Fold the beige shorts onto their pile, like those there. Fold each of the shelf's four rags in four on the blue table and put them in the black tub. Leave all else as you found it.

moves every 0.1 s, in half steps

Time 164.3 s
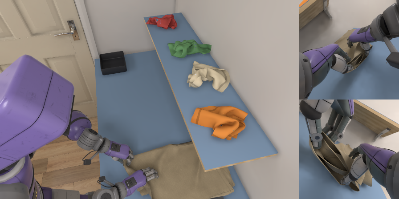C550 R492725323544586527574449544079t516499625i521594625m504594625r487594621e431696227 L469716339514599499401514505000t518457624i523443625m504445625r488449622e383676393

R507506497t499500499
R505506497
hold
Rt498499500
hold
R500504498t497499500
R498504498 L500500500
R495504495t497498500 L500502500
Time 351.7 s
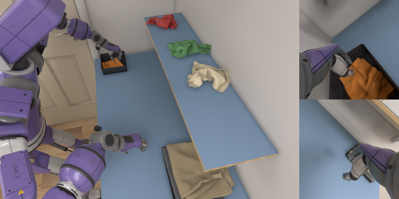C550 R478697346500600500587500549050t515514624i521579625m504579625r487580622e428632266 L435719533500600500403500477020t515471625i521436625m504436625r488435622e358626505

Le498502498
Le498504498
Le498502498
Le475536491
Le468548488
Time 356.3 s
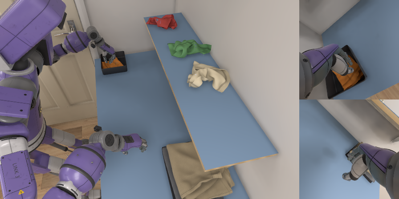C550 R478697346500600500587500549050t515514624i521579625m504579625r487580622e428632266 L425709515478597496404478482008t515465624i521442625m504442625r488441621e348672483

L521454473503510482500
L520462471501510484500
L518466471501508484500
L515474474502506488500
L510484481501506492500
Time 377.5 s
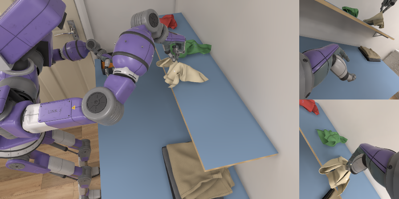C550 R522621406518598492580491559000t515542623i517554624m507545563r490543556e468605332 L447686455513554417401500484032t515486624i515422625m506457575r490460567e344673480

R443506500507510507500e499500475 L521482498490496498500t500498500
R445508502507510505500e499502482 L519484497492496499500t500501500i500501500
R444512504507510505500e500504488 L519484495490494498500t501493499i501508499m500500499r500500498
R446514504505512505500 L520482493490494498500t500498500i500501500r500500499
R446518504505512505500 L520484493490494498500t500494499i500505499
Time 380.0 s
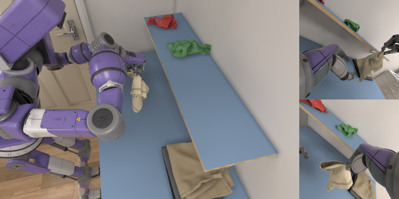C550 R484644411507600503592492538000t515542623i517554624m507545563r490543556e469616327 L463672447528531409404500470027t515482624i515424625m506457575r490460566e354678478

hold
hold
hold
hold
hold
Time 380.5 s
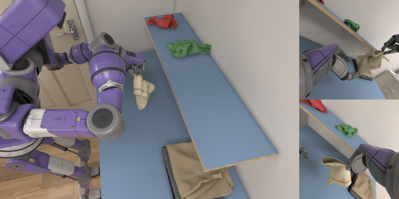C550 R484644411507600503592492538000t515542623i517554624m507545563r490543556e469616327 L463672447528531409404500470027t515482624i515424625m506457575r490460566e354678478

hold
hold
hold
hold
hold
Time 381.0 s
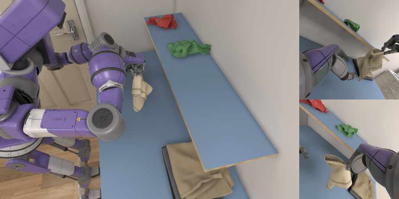C550 R484644411507600503592492538000t515542623i517554624m507545563r490543556e469616327 L463672447528531409404500470027t515482624i515424625m506457575r490460566e354678478

hold
hold
hold
hold
hold
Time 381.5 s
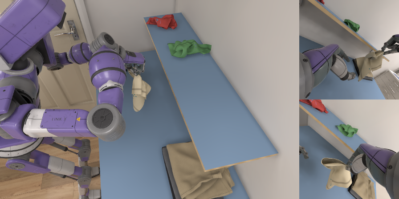C550 R484644411507600503592492538000t515542623i517554624m507545563r490543556e469616327 L463672447528531409404500470027t515482624i515424625m506457575r490460566e354678478

hold
hold
hold
hold
hold
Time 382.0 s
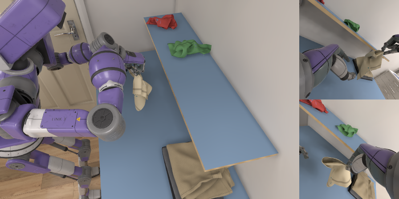C550 R484644411507600503592492538000t515542623i517554624m507545563r490543556e469616327 L463672447528531409404500470027t515482624i515424625m506457575r490460566e354678478

hold
hold
hold
hold
hold
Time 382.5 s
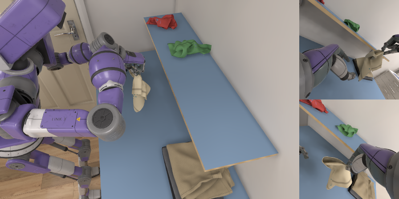C550 R484644411507600503592492538000t515542623i517554624m507545563r490543556e469616327 L463672447528531409404500470027t515482624i515424625m506457575r490460566e354678478

hold
hold
hold
hold
hold
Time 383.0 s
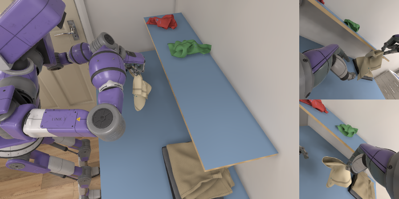C550 R484644411507600503592492538000t515542623i517554624m507545563r490543556e469616327 L463672447528531409404500470027t515482624i515424625m506457575r490460566e354678478

hold
hold
hold
hold
R500500500501500494500
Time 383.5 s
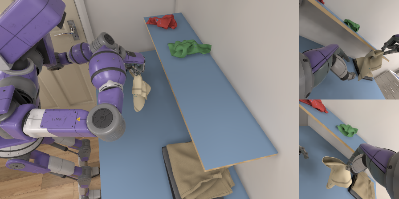C550 R484644411508600503592491538000t515542623i517554624m507545563r490543556e469616327 L463672447528531409404500470027t515482624i515424625m506457575r490460566e354678478

R500502502504500491500
R498502502506500489500
R498502502507500485500
R498502502507500483500
R498504502508500481500
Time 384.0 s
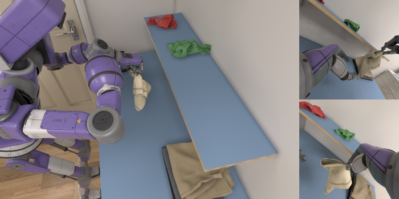C550 R484644411521597509590477537000t515542623i517554624m507545563r490543556e469618325 L463672447528531409404500470027t515482624i515424625m506457575r490460566e354678478

R498504502508500481500
R498504502508500481500
R498504502508502481500e500504498
R498504502508502479500
R497504504508500479500
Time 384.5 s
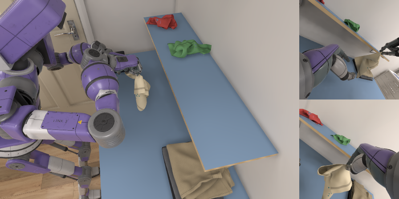C550 R485645412540590516584457534000t514542623i517554624m507545563r490543556e469620324 L463672447528531409404500470027t515482624i515424625m506457575r490460566e354679478

R497504504508500481500
R498504502508500481500
R498504502508500481500
R498506502508500481500
R498504502507500483500
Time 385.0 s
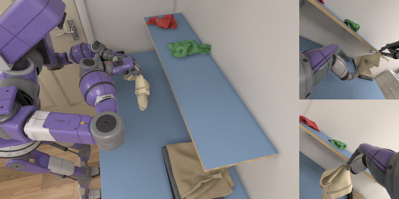C550 R485646413555581522575441530000t514542623i517554624m507545563r490543556e469624324 L463672447528531409404500470027t515482624i515424625m506457575r490460566e354679478

R500502502507500487500
R500502502504500491500e500500502
R500502502
hold
hold
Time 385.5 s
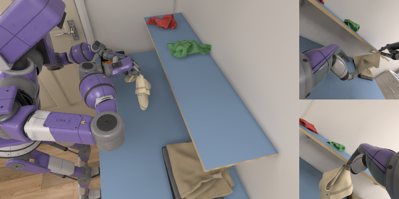C550 R485646413559577524571436529000t514542623i517554624m507545563r490543556e468624325 L463672447528531409404500470027t515482624i515424625m506457575r490460566e354678478

hold
hold
hold
hold
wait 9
Le494480523
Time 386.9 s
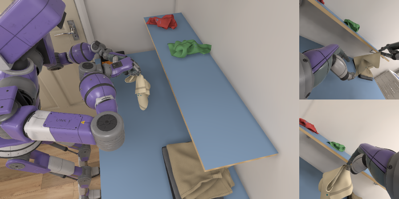C550 R485646413559577524571436529000t514542623i517554624m507545563r490543556e468624325 L463672446528531409404500470027t515482624i515424625m506457575r490460566e354678478

Le488456544
Le488444551
Le493440548
Le496442544
Le501444539
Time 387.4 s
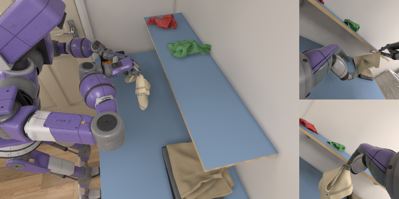C550 R485646413559577524571436529000t514542623i517554624m507545563r490543556e469625325 L463672446528531409404500471027t515482624i515424625m506457575r490460566e352664490

Lt500498500i500501500e502448533
L497504493498498498500t500493500i500507500
L495510483494494497500i500508500
L491514472491490496500t500492499i500508499m500500499r500500499e485510491
L490518466487488495500t500501500i499500500r500499500e484514489
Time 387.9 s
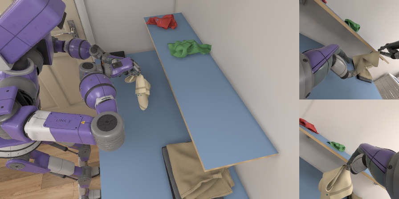C550 R485646413559577524571436529000t514542623i517554624m507545563r490543556e469625325 L462674442533526409406500465015t515474624i515432625m506457574r490460566e351659493

L489520459485486493500t500498500i500503500e485520483
L492520454483484493500i500502501
L497518453483482493500i500504500m500500501
L501516451481480490500t500494499i501506499m500500501r500501500
L507514452483480491500t502479494i503520493m500500498r500500497
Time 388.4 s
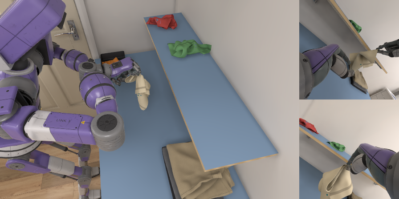C550 R485646413559577524571436529000t514542623i517554624m507545563r490543556e469625325 L462678430550508414413501450009t516471623i516437625m506457574r490460566e350664490

L511514453485478491500t500499501i500500501m500499500r500501500
L513514454488476490500t500495499i500506499m500500499r500500499
L513512452486476489500t499511503i498489503m500500501r500500502
L513510452486476489500m500500501r500500501
L515508452488476490500
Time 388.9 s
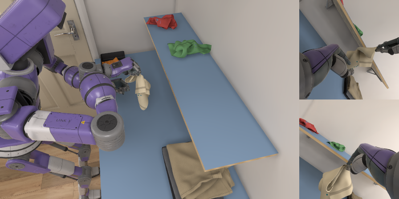C550 R485646413559577524571436529000t514542623i517554624m507545563r490543556e469625325 L466681417568491427427501432009t515470624i515436625m506456574r490460566e353680476

L519506455489480492500
L523502455491482492500
L529496465495486495500
L534494472496490497500
L530494481498492498500
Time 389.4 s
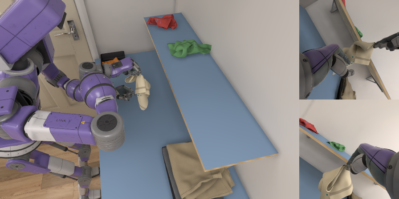C550 R485646413559577524571436529000t514542623i517554624m507545563r490543556e469625325 L474680408576483438437500422011t515472624i515435625m506456574r490460566e359692457

L521496488498494500500
L511498494
hold
L500500500500500500500
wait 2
L502500498
L507500495
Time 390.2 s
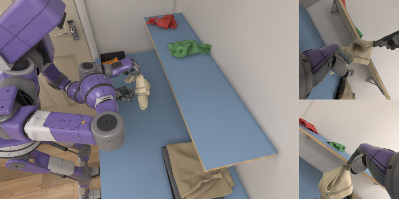C550 R485646413559577524571436529000t514542623i517554624m507545563r490543556e469625325 L476680406578483440439500421011t515472624i515435625m506456574r490460566e362694454

L509500496
L509498496
L509496498
L506494499
L504492501
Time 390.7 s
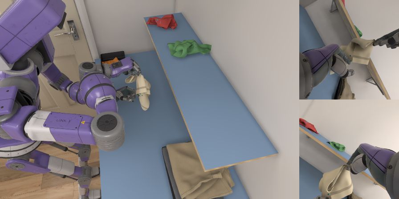C550 R485646413559577524571436529000t514542623i517554624m507545563r490543556e469625325 L478679405578483439439500421011t515472624i515435625m506456574r490460566e364694452

L504490501
L504490501
L502490500
hold
hold
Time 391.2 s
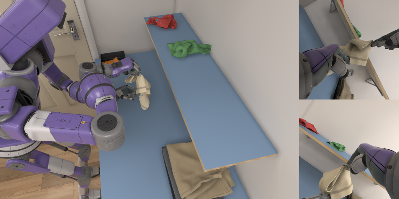C550 R485646413559577524571436529000t514542623i517554624m507545563r490543556e469625325 L479676406578483440439500421011t515472624i515435625m506456574r490460566e365694453

hold
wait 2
L500496502
L500490502
L500488500
L500490500
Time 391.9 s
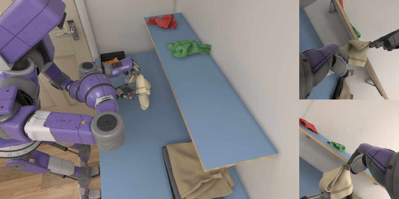C550 R485646413559577524571436529000t514542623i517554624m507545563r490543556e469625325 L479675406578483440439500421011t515472624i515435625m506456574r490460566e365694453

L500490502
L500490502
L500494500
hold
hold
hold
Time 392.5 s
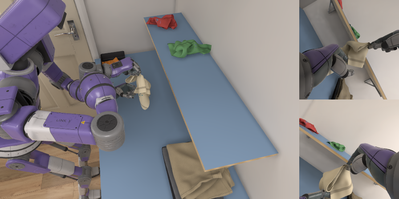C550 R485646413559577524571436529000t514542623i517554624m507545563r490543556e469625325 L479673406578483440439500421011t515472624i515435625m506456574r490460566e366694454

L502500502t500497500i500501500
L503500505t500495500i500504500
L505500505
L503500505t499496500i500504500
L503500505t499496500i500504500
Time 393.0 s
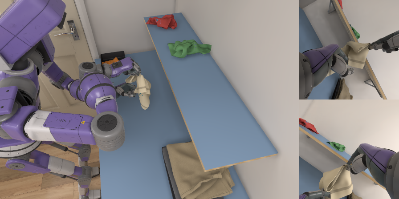C550 R485646413559577524571436529000t514542623i517554624m507545563r490543556e469625325 L480673407578483440439500421005t515467624i515439625m506456574r490460566e366694454

Lt500496500i501504500
L502500502t500496500i500504500
L502500502t500496500i500504500
Lt500496500i500504500
Lt500496500i501505500
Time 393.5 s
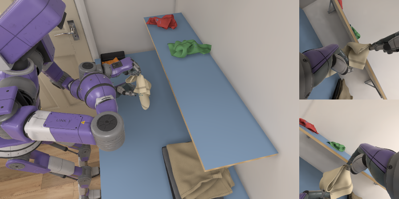C550 R485646413559577524571436529000t514542623i517554624m507545563r490543556e469625325 L480673408578483440439500421000t515461624i516445625m506456574r490460566e366694455

Lt500496500i501505500
Lt500495500i501505499
Lt500494500i501506499
hold
Lt501490496i501509497m500500499
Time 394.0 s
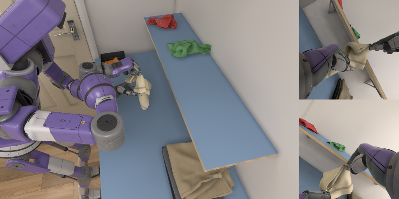C550 R485646413559577524571436529000t514542623i517554624m507545563r490543556e469625325 L480673408578483440439500421000t515458626i517448626m506456574r490460566e366694455

Lt503474489i504525488m500500497r500500497
Lt506460479i508538477
Lt507458477i509540474m500500497r500500497
Lt508459477m500500497r500500497
Lm500500497r500500497
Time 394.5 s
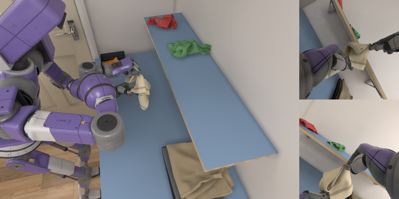C550 R485646413559577524571436529000t514542623i517554624m507545563r490543556e469625325 L480673408578483440439500421000t508446621i520465619m506455570r490460562e366694455

Lt511469482i505522483m500500497r500500497
Lt512471483i505521484m500500497r500500497
Lt512473484i505519485m500500498
L498504498t510488494i501506495m500502500r500500501
L496508497t508512503i498484505m500503502r500500505
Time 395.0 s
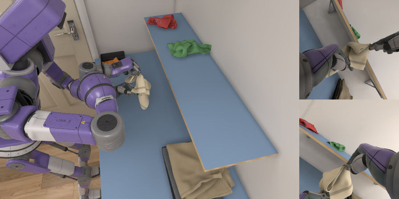C550 R485646413559577524571436529000t514542623i517554624m507545563r490543556e469625325 L480673407578483440439500421000t508445620i520464619m506452569r490460559e366694455

L495510495t506521504i496477506m500504505r500500507
L495510493t505524504i496473506
L497510493t506522504i496475506
L496510497
L498510500t503506501
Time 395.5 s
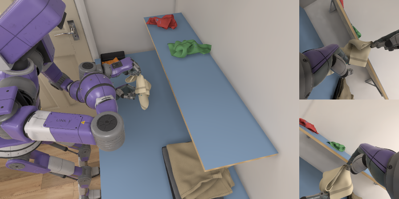C550 R485646413559577524571436529000t514542623i517554624m507545563r490543556e469625325 L479676406578483440439500421009t514470624i515436625m506456574r490460566e365694453

L500510500
hold
hold
hold
hold
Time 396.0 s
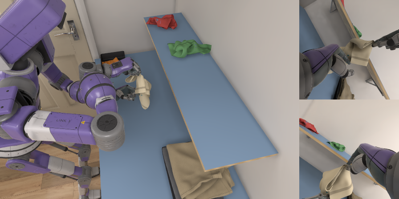C550 R485646413559577524571436529000t514542623i517554624m507545563r490543556e469625325 L479677406578483440439500421011t515472624i515435625m506456574r490460566e364694453

L504502503500508500500
L509502508500514500500
L510502510500516500500
L508502510500518500500
L504498509500518500500
